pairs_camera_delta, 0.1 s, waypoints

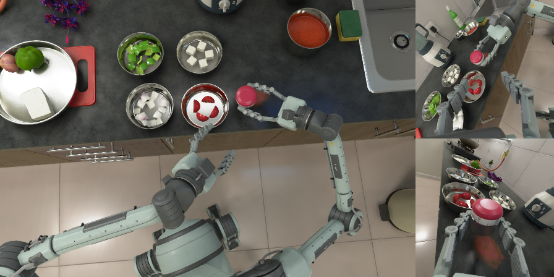R 123 -120 887, -83 -37 41, 39 -92 -5, 60. L 28 10 758, 43 -52 74, 64 75 16, 78. Camera 915, 0 -18 -98

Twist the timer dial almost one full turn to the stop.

R: position x=+3 y=-7 z=+16 rotation rx=-6.5 ry=-4.3 rz=+1.3 grip=-14 | L: position x=+0 y=+1 z=-1 rotation rx=+0.0 ry=+0.0 rz=+0.1
